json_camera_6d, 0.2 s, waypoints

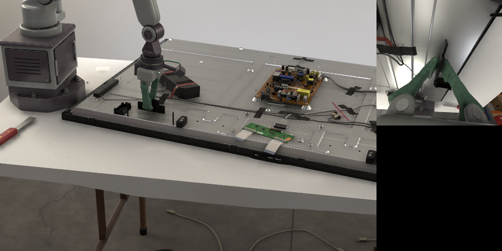R -111 -61 1791, -8 87 48, -40 41 -82, 3. Camera 809, 0 -89 -45
{"arm": {"position": [-0.111, -0.061, 1.791], "rotation": [0.915, 0.253, -0.314, -0.396, 0.415, -0.819], "gripper": 0.003}}

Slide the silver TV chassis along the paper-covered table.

{"arm": {"position": [-0.112, -0.067, 1.801], "rotation": [0.912, 0.269, -0.309, -0.400, 0.419, -0.815], "gripper": 0.000}}
